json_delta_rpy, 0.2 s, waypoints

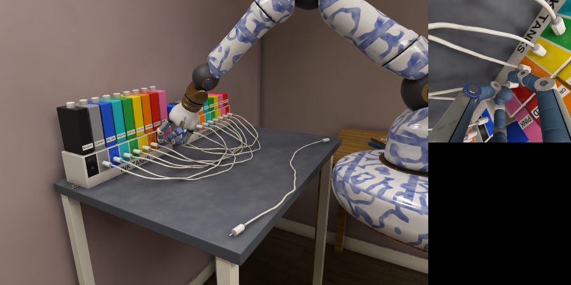R 703 136 54, 57 3 -82, 82 4 57, 23, tips 0 12 127, 20 12 147, -20 12 147. Base. Camera 36 803 352, 57 -76 -31, -81 -59 -4

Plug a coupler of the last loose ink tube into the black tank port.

{"arm": {"position": {"x": -15.7, "y": 3.0, "z": 12.7}, "rotation": {"roll": -0.3, "pitch": -0.4, "yaw": 1.0}, "thumb": {"thumb_x": 0.0, "thumb_y": -0.1, "thumb_z": 0.1}, "index": {"index_x": 0.0, "index_y": 0.8, "index_z": 0.2}, "middle": {"middle_x": 0.1, "middle_y": -0.2, "middle_z": 0.0}}}
